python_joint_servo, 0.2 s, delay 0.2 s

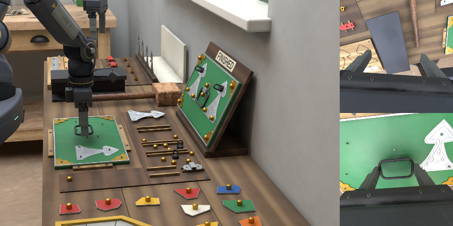R joints -30 50 5 104 -33 42 42, 388 30 43, 0 0 -100, 33 -94 0, 75. L joints 17 2 -15 100 -18 68 -27, 330 451 228, 0 0 -100, 0 -100 0, 110. Torso joints 506. Base. Camera 809 -1399 590, -12 94 -32, 99 13 1
right.servo_j([-0.524, 0.881, 0.094, 1.820, -0.569, 0.727, 0.737])
right.gripper.move(0.075)
left.servo_j([0.290, 0.031, -0.268, 1.754, -0.311, 1.185, -0.464])
left.gripper.move(0.110)
torso.move(0.506)
base.move(0.000, 0.000, 0.000)

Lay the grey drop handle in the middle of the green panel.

right.servo_j([-0.527, 0.892, 0.090, 1.823, -0.572, 0.711, 0.744])
right.gripper.move(0.071)
